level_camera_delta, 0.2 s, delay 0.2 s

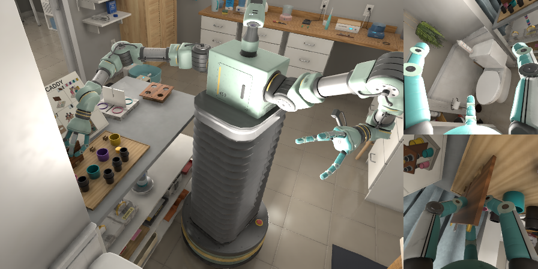R -496 810 852, -25 79 -56, 91 0 -41, 15, tips 0 -15 147, 15 8 147, -12 7 147. L 383 577 652, -93 21 -31, -25 29 93, 142, tips 0 82 147, 71 -41 147, -71 -41 147. Base. Camera 897, 3 63 78, 100 -5 0

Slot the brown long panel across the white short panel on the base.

R500500500500500500485t500501500i494496500m508495499 L500500500 B500500500
